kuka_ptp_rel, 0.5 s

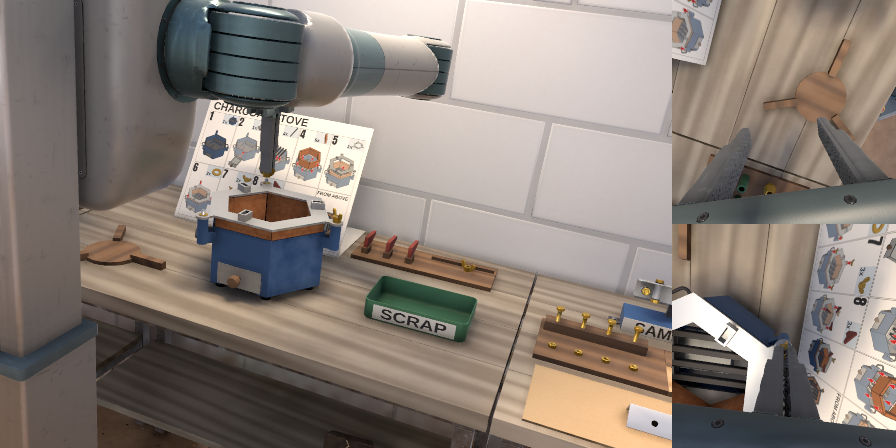R joints 85 17 -89 95 -95 90 -12, 597 -9 188, 0 0 -100, 100 0 0, 3. L joints 104 54 -116 132 -93 74 17, 454 261 187, 0 0 -100, -87 -50 0, 82. Torso joints 751. Base. Camera -647 -620 589, 88 31 -35, 37 -92 11

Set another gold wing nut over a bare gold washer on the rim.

R: PTP_REL {A1 -0.65, A2 0.10, A3 -0.10, A4 -0.03, A5 -0.59, A6 -0.17, A7 6.37}
R: GRIP(0.0)
